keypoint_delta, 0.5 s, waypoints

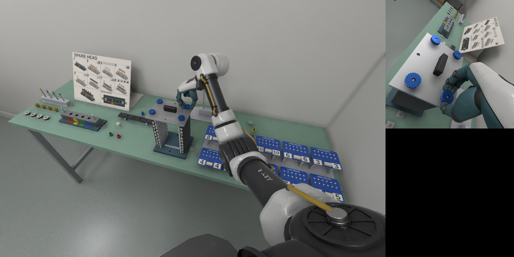R -22 471 598, 0 100 0, -92 0 39, 21, tips 14 29 124, 24 64 125, 7 66 125, -10 41 62, -21 40 55. Base. Head -28 45. Camera 713, 0 71 70, 100 0 0

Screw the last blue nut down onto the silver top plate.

R500500499463500491535500510t503514496i498492498m499492497r500501495l500501497 B500500500
